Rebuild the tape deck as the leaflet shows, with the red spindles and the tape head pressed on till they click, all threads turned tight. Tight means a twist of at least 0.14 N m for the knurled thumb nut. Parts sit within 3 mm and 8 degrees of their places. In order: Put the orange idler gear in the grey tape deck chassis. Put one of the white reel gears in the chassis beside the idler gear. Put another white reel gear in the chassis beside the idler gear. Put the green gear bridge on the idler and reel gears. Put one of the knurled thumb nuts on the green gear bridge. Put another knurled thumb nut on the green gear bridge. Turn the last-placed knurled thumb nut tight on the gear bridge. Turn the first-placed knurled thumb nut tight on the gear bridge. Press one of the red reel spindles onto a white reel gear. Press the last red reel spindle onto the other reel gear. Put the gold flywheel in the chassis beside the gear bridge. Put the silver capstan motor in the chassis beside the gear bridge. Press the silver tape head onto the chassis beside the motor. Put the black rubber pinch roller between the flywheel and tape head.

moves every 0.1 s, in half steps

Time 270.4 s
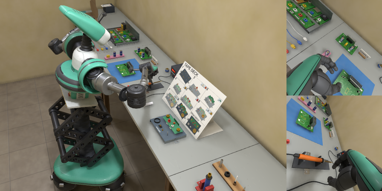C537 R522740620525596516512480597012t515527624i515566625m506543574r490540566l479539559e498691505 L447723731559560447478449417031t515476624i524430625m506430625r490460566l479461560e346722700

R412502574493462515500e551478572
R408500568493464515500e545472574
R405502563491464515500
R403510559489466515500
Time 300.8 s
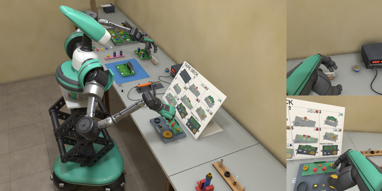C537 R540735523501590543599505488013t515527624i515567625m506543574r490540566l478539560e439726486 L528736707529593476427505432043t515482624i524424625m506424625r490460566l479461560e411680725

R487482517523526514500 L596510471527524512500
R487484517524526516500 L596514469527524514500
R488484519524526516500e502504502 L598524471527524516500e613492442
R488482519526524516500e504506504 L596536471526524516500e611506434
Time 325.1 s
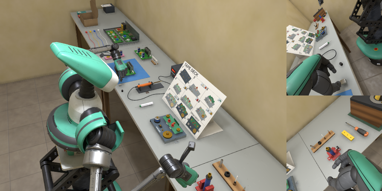C537 R551723425501561579576551460013t515527624i515567625m506543574r490540566l478539560e462726374 L467756646504600494449507586013t515473624i515433625m506456574r490460566l478461559e400699614

L502520502500506500500
L504540504500512500500
L504550504500512500500e533500509
L504546502500510500500
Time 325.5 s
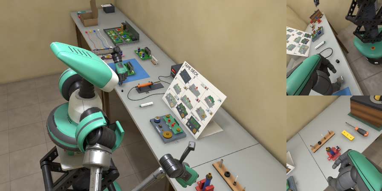C537 R551723425501561579576551460013t515527624i515567625m506543574r490540566l478539560e462726374 L468764647503600493455508589013t515473624i515433625m506456574r490460566l478461559e404699615

L502536502502506500500
L498530500
L500518500
L500512500
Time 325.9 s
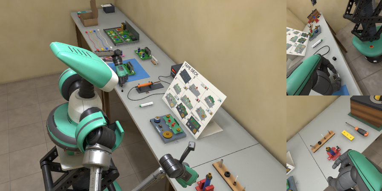C537 R551723425501561579576551460013t515527624i515567625m506543574r490540566l478539560e461726374 L468769647503600494457507590013t515473624i515433625m506456574r490460566l478461559e407700615

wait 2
Lt500501501
hold
L498508500498502500500t500499501i500501501
L496502500498508500500t500496500i500504500
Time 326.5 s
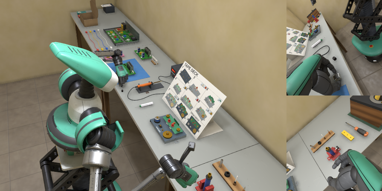C537 R551723425501561579576551460013t515527624i515567625m506543574r490540566l478539560e461726374 L468768647503600495457506590013t515473624i515433625m506456574r490460566l478461559e407700615

L492496503498512500500t500495500
L494494503498510500500t500495500i500506500
Lt500496500
Lt500496500i500505500
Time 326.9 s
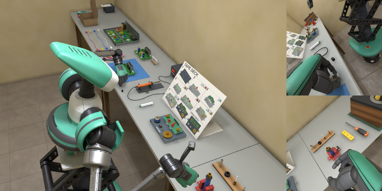C537 R551723425501561579576551460013t515527624i515567625m506543574r490540566l478539560e462726374 L467768648502600494463507593006t515468624i516437626m506456574r490460566l478461559e408700615

Lt500496500i501506500
Lt500498500
Lt500495498i501506498m500500499
L500494500t501489496i501510495m500500497r500500497l501499498
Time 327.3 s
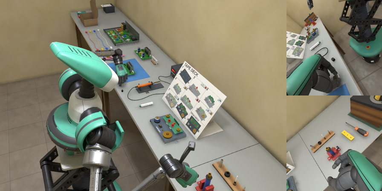C537 R551723425501561579576551460013t515527624i515567625m506543574r490540566l478539560e462726374 L467768647502600493463507593003t515467625i516441626m506456574r490460566l478461559e408700615

L500488500t502485494i502513494
L500476500t502485495m500500497r500500497l501499497
L500464500m500500497r500500497
L500448500t501487496m500500497l500500498
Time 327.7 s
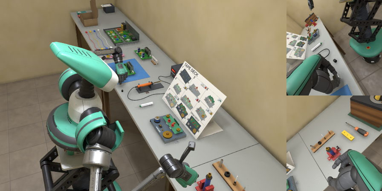C537 R551723425501561579576551460013t515527624i515567625m506543574r490540566l478539560e462726374 L467764647503600494463507593001t515465624i516442625m506456571r491460563l479460557e407699615

L500442500m500500497r500500497l500500498
L500460500
Lm500500497r500500497l500500498
L500498500
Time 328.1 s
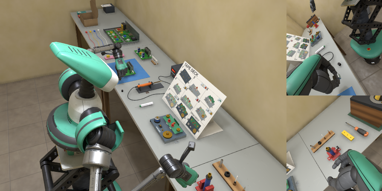C537 R551723425501561579576551460013t515527624i515567625m506543574r490540566l478539560e461726374 L467755647502600494463507593001t515465624i516442625m506456568r491460559l479460554e406698615

Lt502486496m500500497r499499498l500499498
L500496500
L502474498500496500500m500500497r500499499l500499498
L507448491500492500500
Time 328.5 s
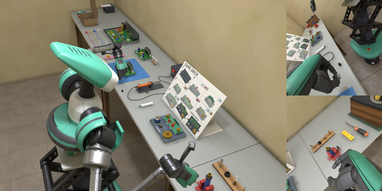C537 R551723425501561579576551460013t515527624i515567625m506543574r490540566l478539560e461726374 L467755647502600494463507593001t515465624i516442625m507456565r490459558l479459552e405698615

L517430470500484500500m500499498r500499499l500499499
L529432447500478500500
L544450426502472500500
L554472411502468500500r499499499
